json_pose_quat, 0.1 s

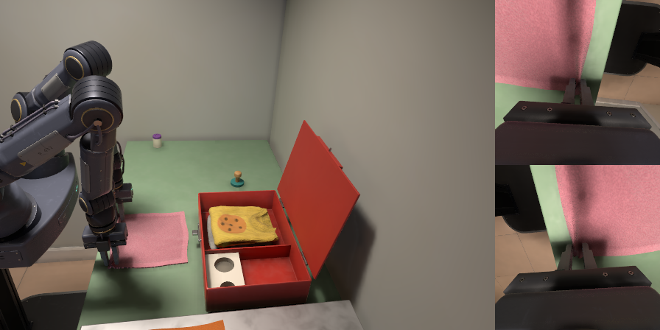R 298 -136 15, 5 0 -100, 100 0 5, 18. L 293 67 15, 6 0 -100, -100 -1 -6, 8. Base. Camera 510 -936 815, 18 84 -51, 98 -17 7
{"right": {"position": [0.298, -0.136, 0.015], "rotation": [0.018, 0.707, 0.707, 0.016], "gripper": 0.018}, "left": {"position": [0.293, 0.067, 0.015], "rotation": [0.021, -0.709, 0.705, -0.019], "gripper": 0.008}, "base": [0.000, 0.000, 0.000]}

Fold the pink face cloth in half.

{"right": {"position": [0.303, -0.136, 0.012], "rotation": [0.021, 0.707, 0.707, 0.016], "gripper": 0.009}, "left": {"position": [0.296, 0.068, 0.013], "rotation": [0.017, -0.709, 0.705, -0.019], "gripper": 0.006}}
